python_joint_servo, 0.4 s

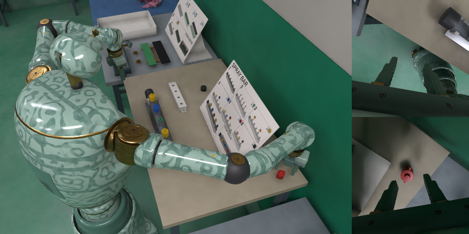R joints 84 67 -79 56 -124 100 124, 499 -608 61, 0 0 -100, 21 -98 0, 52. L joints 117 56 -105 121 129 -102 79, 430 243 156, 0 1 -100, -27 -96 -1, 52. Torso joints 279. Base. Camera -236 -712 1023, 51 46 -72, 65 -76 -3
right.servo_j([1.467, 1.175, -1.375, 0.969, -2.165, 1.753, 2.171])
right.gripper.move(0.052)
left.servo_j([2.043, 0.978, -1.835, 2.105, 2.260, -1.785, 1.383])
left.gripper.move(0.052)
torso.move(0.279)
base.move(0.000, 0.000, 0.000)

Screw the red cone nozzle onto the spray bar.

right.servo_j([1.378, 1.148, -1.354, 0.955, -2.122, 1.657, 2.220])
